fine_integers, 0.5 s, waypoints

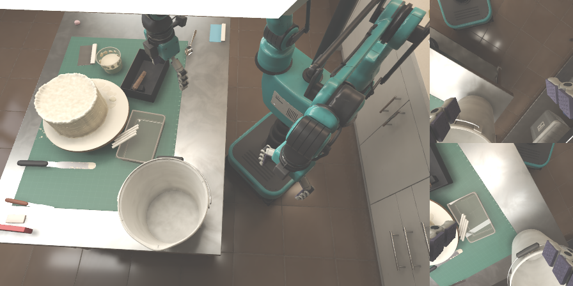R 569 -181 452, 0 0 -100, 0 100 0, 116. L 540 253 391, 0 0 -100, 0 100 0, 116. Camera 834 316 1140, -28 -32 -91, -74 67 0
56927,-18054,45181,0,-31399,8,11600,54021,25296,39131,1,-31410,-2,11600

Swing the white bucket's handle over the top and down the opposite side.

56922,-18048,44607,3,-31410,10,11598,54031,25295,38589,6,-31423,-8,11600
